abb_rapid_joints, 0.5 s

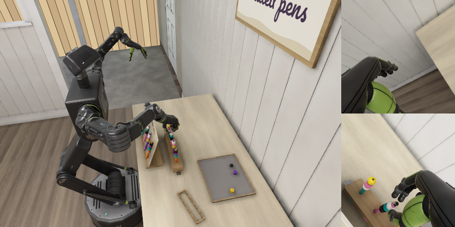R joints 122 58 -125 124 -110 49 -127, 455 -192 157, 0 -1 -100, 93 36 0, 22, tips 16 28 124, 24 65 125, 6 65 125, -10 40 66, -21 39 60. L joints 89 93 -44 116 -88 99 -152, 338 431 348, 0 0 -100, -99 -10 0, 96, tips 15 12 123, 21 -106 124, 4 -106 125, -13 -107 122, -28 -104 102. Torso joints 416. Base. Camera 311 -1145 1035, 12 78 -62, 98 -19 -5
T_ROB_R: MoveAbsJ [122.5,57.6,-124.9,123.8,-109.5,49.1,-127.0], vmax, fine, tool0;
T_ROB_R: g_MoveTo 21.7;
T_ROB_R: Set_thumb [15.6,28.1,123.9];
T_ROB_R: Set_index [23.8,64.7,125.2];
T_ROB_R: Set_middle [5.9,65.0,124.8];
T_ROB_R: Set_ring [-9.6,40.4,65.8];
T_ROB_R: Set_little [-21.4,38.7,59.5];
T_ROB_L: MoveAbsJ [89.4,93.1,-43.6,116.3,-87.6,98.5,-151.5], vmax, fine, tool0;
T_ROB_L: g_MoveTo 96.0;
T_ROB_L: Set_thumb [15.0,12.0,123.1];
T_ROB_L: Set_index [21.1,-105.7,124.2];
T_ROB_L: Set_middle [4.0,-106.2,125.3];
T_ROB_L: Set_ring [-12.5,-106.9,121.5];
T_ROB_L: Set_little [-28.1,-104.4,102.2];
Set_torso [415.8];
Set_base [0.0,0.0,0.0];

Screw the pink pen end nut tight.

T_ROB_R: MoveAbsJ [118.8,60.7,-121.6,115.8,-84.8,41.8,-172.1], vmax, fine, tool0;
T_ROB_R: g_MoveTo 21.8;
T_ROB_R: Set_thumb [15.6,28.2,123.9];
T_ROB_R: Set_index [23.8,64.7,125.0];
T_ROB_R: Set_middle [5.9,65.7,124.8];
T_ROB_R: Set_ring [-9.6,40.2,65.5];
T_ROB_R: Set_little [-21.2,38.6,59.6];
T_ROB_L: MoveAbsJ [89.5,93.0,-43.5,116.2,-87.6,98.7,-151.5], vmax, fine, tool0;
T_ROB_L: Set_thumb [15.0,11.9,123.1];
Set_base [0.0,-0.1,0.0];
